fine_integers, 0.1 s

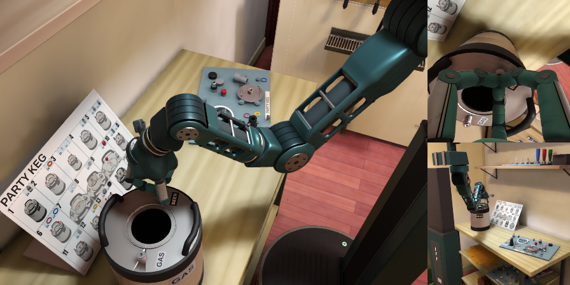R 533 233 1044, 2 0 -100, -100 -9 -2, 0, tips 0 -8 135, 7 4 136, -7 4 136. Base. Camera 321 665 1705, 14 -67 -73, -98 -20 0
53274,23268,104413,-23100,21105,-140,0,0,-803,13533,670,387,13585,-657,379,13607,0,0,0

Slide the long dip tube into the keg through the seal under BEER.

53262,23264,103008,-23162,21157,-93,0,0,-699,13529,321,158,13415,-461,282,13453,-3,0,0
